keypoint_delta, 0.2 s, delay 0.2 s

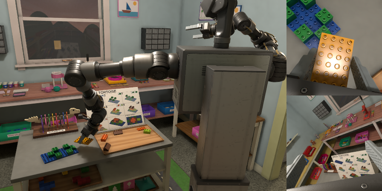R 295 43 1369, -82 16 54, 56 43 71, 110. L -346 665 1155, -52 84 18, 32 -1 95, 63. Base. Camera 738, 1 31 95, 100 -2 0

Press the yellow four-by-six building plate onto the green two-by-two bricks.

R500500500 L464501505467501451520500462 B500500500
